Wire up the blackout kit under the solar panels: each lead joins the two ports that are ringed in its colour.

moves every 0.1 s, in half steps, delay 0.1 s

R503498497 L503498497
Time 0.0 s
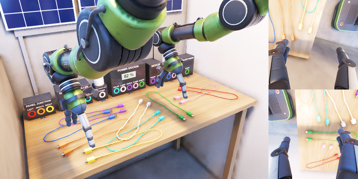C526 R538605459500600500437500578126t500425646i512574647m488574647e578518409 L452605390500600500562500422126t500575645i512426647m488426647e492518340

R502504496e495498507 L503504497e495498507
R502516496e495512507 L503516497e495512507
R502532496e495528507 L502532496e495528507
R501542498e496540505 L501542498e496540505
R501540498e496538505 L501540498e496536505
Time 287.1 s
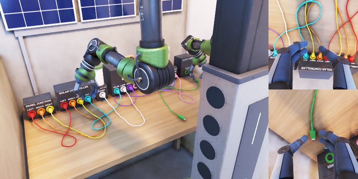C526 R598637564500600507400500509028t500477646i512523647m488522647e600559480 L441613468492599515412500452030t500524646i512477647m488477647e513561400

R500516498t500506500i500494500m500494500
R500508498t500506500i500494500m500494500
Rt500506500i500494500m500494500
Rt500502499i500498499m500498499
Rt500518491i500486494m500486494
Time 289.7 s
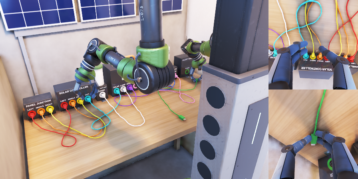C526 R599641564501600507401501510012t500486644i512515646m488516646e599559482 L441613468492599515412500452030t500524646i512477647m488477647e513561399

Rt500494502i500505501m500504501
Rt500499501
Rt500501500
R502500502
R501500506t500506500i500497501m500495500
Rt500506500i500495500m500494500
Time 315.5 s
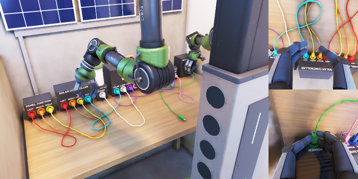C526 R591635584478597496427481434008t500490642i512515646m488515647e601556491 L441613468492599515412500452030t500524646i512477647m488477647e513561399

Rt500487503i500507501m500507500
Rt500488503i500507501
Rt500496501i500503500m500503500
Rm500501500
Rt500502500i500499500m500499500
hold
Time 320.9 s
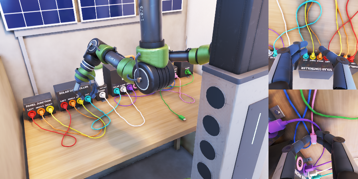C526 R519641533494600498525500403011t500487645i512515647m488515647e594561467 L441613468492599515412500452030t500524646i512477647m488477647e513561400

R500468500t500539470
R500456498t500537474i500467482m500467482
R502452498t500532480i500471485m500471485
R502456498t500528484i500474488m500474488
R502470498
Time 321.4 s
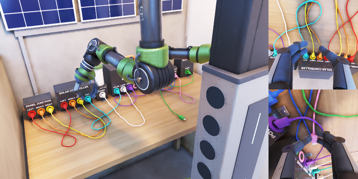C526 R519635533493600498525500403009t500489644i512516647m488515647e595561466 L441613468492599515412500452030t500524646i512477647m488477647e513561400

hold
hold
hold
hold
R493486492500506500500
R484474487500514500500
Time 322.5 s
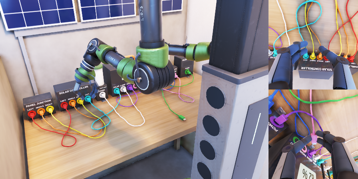C526 R514627529492600498499498400010t500489644i512516647m488515647e592561467 L441613468492599515412500452030t500524646i512477647m488477647e513561400

R479500481495580503500
R481504484495580503500
R481506486495582503500
R482510490497580504500
R481514494497580504500
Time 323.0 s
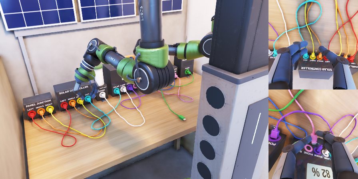C526 R510628526489599500447494415010t500489644i512516647m488515647e583559471 L441613468492599515412500452030t500524646i512477647m488477647e513561400

R482518500497572504500
R482522508497564504500
R482526519499546504500
R483526523500532502500
R488518518
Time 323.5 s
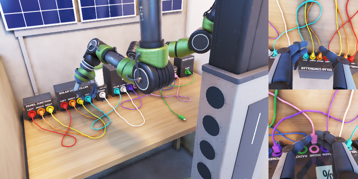C526 R506632527487599504416491447010t500489644i512516647m488515647e573555476 L441613468492599515412500452030t500524646i512477647m488477647e513561399

R494508511
hold
hold
hold
hold
R499500504
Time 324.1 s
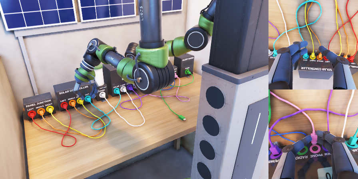C526 R504634529488599504413491451010t500489644i512516647m488515647e569553479 L441613468492599515412500452030t500524646i512477647m488477647e513561399

R496500507
R494500511500498502500
R493498513
R493498513
R493498513
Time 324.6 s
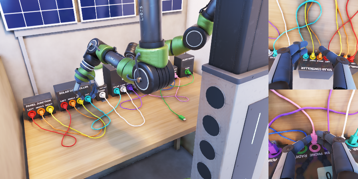C526 R503634531487599504414491450010t500489644i512516647m488515647e568552480 L441613468492599515412500452030t500524646i512477647m488477647e513561399

R496500511
R496500511
R496498511
R493496513
R495498513
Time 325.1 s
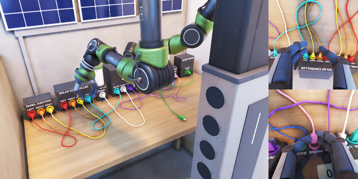C526 R502634534487599504414490450010t500489644i512516647m488515647e565550482 L441613468492599515412500452030t500524646i512477647m488477647e513561399

R495498515
R492496519t500530480i500472485m500470484
R491496523t500533477i500469483m500467482
R488496526502500502500t500536473i500466480m500465480
R488494530
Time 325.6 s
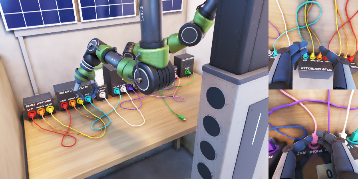C526 R501635534488599502414491450007t500491643i512515647m488516647e563549483 L441613467492599515412500452030t500524646i512477647m488477647e513561399

R485494534
R484492537t500534475
R481492541
R501502504500500500500
hold
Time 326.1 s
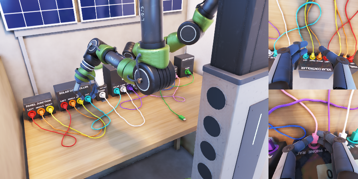C526 R501635534488599501414490450007t500492642i512517647m488516647e562547485 L441613467492599515412500452030t500524646i512477647m488477647e513561400

R501504504
hold
hold
hold
R502500500
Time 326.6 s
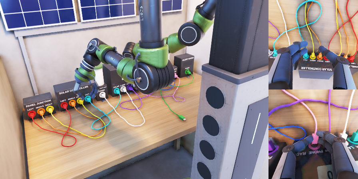C526 R501635534488599501414490450007t500492642i512516647m488516647e563548484 L441613468492599515412500452030t500524646i512477647m488477647e513561400

R505500495
R506500493
hold
hold
Rt500530480i500468483m500467482
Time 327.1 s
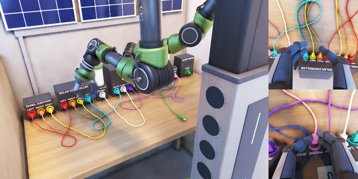C526 R502635534488599501414490450007t500492642i512516647m488517647e564549483 L441613468492599515412500452030t500524646i512477647m488477647e513561400

Rt500526485i500473487m500471486
Rt500524486i500474488m500473487
Rt500525486
hold
hold
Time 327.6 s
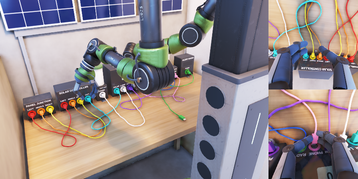C526 R502635533488599501414491450008t500491642i512516647m488517647e564549483 L441613468492599515412500452030t500524646i512477647m488477647e513561399

R500498498
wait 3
R505500495
R508498489
R510498484
R510498484
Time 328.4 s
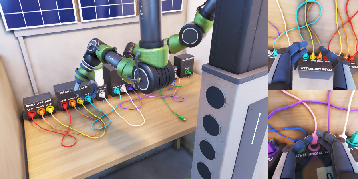C526 R502635533488599501414490450008t500491643i512516647m488516647e564550482 L441613468492599515412500452030t500524646i512477647m488477647e513561399

R509500488
hold
hold
hold
hold
R502496502499494504500
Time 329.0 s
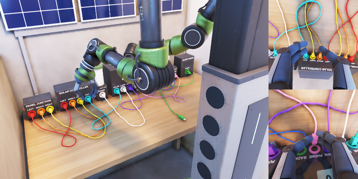C526 R503635531488599501414491450008t500491643i512516647m488516647e566551481 L441613468492599515412500452030t500524646i512477647m488477647e513561399

R503496507498488508500
R502496509498484510500
R504496509498482512500
R502496511498480512500
R502496511498482512500
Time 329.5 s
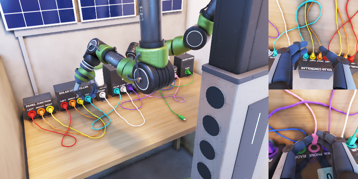C526 R503635532484599499418486444008t500491643i512516647m488516647e569552480 L441613468492599515412500452030t500524646i512477647m488477647e513561399

R500496508498486510500
R501498506
R499498506
R499498504
R499498504
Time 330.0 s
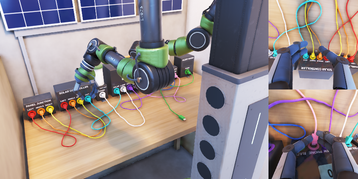C526 R503635534478598496425481437008t500491643i512516647m488516647e572553480 L441613468492599515412500452030t500524646i512477647m488477647e513561399

R499498504
hold
R499498504
hold
R500498502
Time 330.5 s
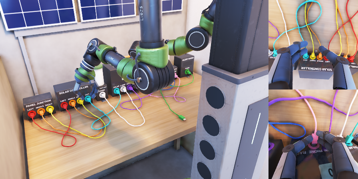C526 R502635534478598496425481437008t500491643i512516647m488516647e571553481 L441613468492599515412500452030t500524646i512477647m488477647e513561399

R500498502
Rt500529481i500471485m500470484
Rt500532478i500468483m500467482
Rt500535474i500465480m500464479
Rt500534475
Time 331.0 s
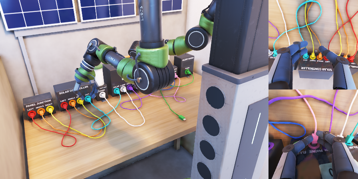C526 R502635535478598496425481437007t500492642i512516647m488517647e571553481 L441613468492599515412500452030t500524646i512477647m488477647e513561399

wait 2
R500496502
R498496508
R496496511
R493496515
R490496518
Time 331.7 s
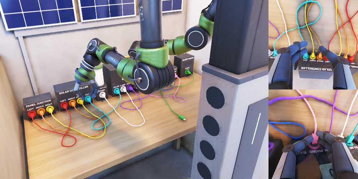C526 R502635535479598495425481437007t500492642i512515647m488517647e570552481 L441613468492599515412500452030t500524646i512477647m488477647e513561399

R489496522
R487496524
R486494528
R483496531
R484496529
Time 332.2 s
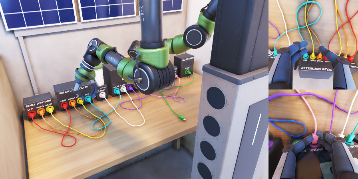C526 R502635536479598495425481437007t500492642i512515647m488517647e569551483 L441613467492599515412500452030t500524646i512477647m488477647e513561400

R481496533
R480496537
R499504504500500500500
hold
hold
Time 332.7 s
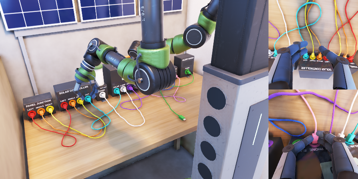C526 R501635536478598496425481436007t500492642i512515646m488517647e568551483 L441613467492599515412500452030t500524646i512477647m488477647e513561400

R499504506
hold
hold
R502502500
R505502495
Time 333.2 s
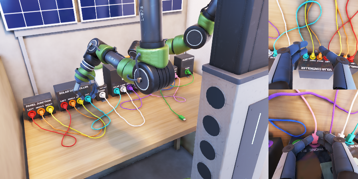C526 R501635536479598495425481436007t500492642i512515646m488517647e569552483 L441613468492599515412500452030t500524646i512477647m488477647e513561400

R506502493
hold
hold
hold
Rt500533476i500466481m500464480 L521500496
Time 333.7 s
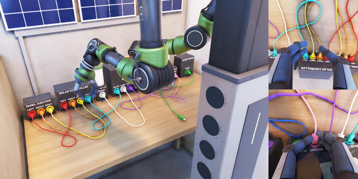C526 R502635536478598496425481437007t500492642i512515646m488517647e570552482 L441613468492599515412500452030t500524646i512477647m488477647e513561400

Rt500524485i500474487m500472486 L542502495500498500500
Rt500504498i500492496m500490495 L571506492500492500500
Rt500488503i500504500m500503499 L596510492500484500500
Rt500486504i500506500m500505499 L621514491500470500500
R507500495t500486504m500503500 L637516490500456498500
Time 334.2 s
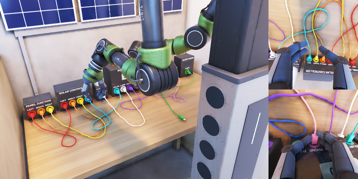C526 R502635536479598495425481437014t500487643i512516646m488518647e570552482 L452614467491599514415500448030t500524646i512477647m488477647e515561395

R511484494t500491502i500507501m500506500 L647516490507444497500
R520468494500502498500t500496500i500504500m500503500 L650518487515438497500
R542452495503504496500i500502500m500502500 L648518484532434492500
R568446498507508495500 L645518481546432487500
R597450504509512494500t500501500 L633516481550424478500
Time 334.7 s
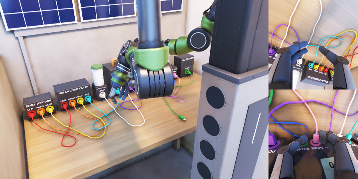C526 R506630535480598496424482437031t500475646i512523647m488523647e573554480 L480618466486597520441508420030t500524646i512477647m488477647e512559384

R620456511511514494500 L620514482545416469500
R636466516512514492500 L605512485535410462500
R641472519510514492500 L594510489523406458500
R645476520510512492500 L587510494509402457500
R645476520510512492500 L585510495497402456500
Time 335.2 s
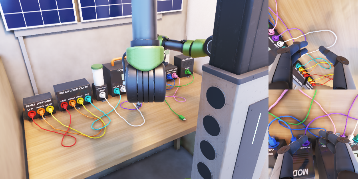C526 R530622538484599505418490444030t500476646i512523647m488523647e589560471 L502621463487592538499538408030t500524646i512477647m488477647e506555373

R645476520509510494500 L585508495484402460500
R643476520508510493500 L585508495471404463500
R643476520508510493500 L588508498460406469500
R643476520508510493500 L592510499452408476500
R645476520 L596510500455408482500
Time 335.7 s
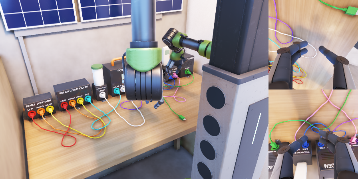C526 R559618542489599511414496449030t500476646i512523647m488523647e603562461 L519623462490598516564518425030t500524646i512477647m488477647e505558379

R643476520505506495500 L598510498462406486500
R631478517 L595510495478402489500
R614480514503504496500 L589512494489398492500
R590484511503502496500 L581514493499394496500
R568488508 L575514493503394496500
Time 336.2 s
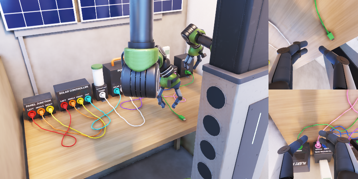C526 R585614547491599514412499452030t500476646i512523647m488523647e608561452 L537625461496600491598502479030t500524646i512477647m488477647e503559387

R542492505 L566514496505402497500
L556516497507412497500
L543518499505432497500
L531518498505450497500
L519514498
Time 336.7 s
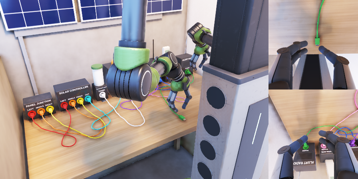C526 R592612548492599515412500452030t500476646i512523647m488523647e608561449 L549629460502600492592501538030t500524646i512477647m488477647e496557381

L509508498502486498500
hold
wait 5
L498500498
hold
hold
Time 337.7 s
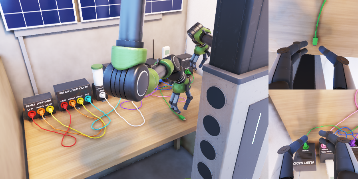C526 R592612548492599515412500452030t500476646i512523647m488523647e608561449 L551630460503600494588500547030t500524646i512477647m488477647e493557381

hold
L504520503500496500500
L507540508
L507554508502496500500
L505554505t500495500i500504500m500505500
